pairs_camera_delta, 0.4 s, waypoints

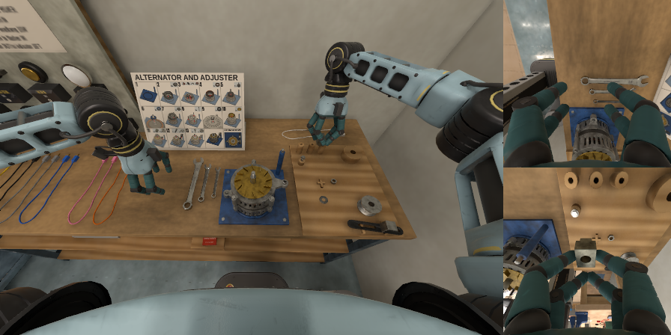R 230 -92 559, 0 82 58, 100 0 0, 21, tips 18 -20 130, 19 17 131, -19 6 130, -19 -4 130. L -258 33 482, 0 58 82, 1 -82 58, 55, tips 19 35 132, 19 -36 131, -19 -35 131, -19 35 131. Base. Head 0 54. Camera 575, 0 -58 -82

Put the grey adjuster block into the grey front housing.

R: position x=-99 y=+89 z=-66 rotation rx=-0.6 ry=-0.1 rz=+0.6 grip=-15 thumb thumb_x=+0 thumb_y=+16 thumb_z=-6 index index_x=+0 index_y=-25 index_z=-12 middle middle_x=+0 middle_y=-23 middle_z=-14 ring ring_x=+0 ring_y=+23 ring_z=-15 | L: position x=+0 y=+0 z=+0 rotation rx=+0.1 ry=+0.0 rz=+0.0 grip=-1 thumb thumb_x=+0 thumb_y=+1 thumb_z=+0 index index_x=+0 index_y=+0 index_z=+0 middle middle_x=+0 middle_y=+0 middle_z=+0 ring ring_x=+0 ring_y=+0 ring_z=+0 | base forward=+0 left=+0 turn_left=+0.0 | head pan=-0.1 tilt=+0.0
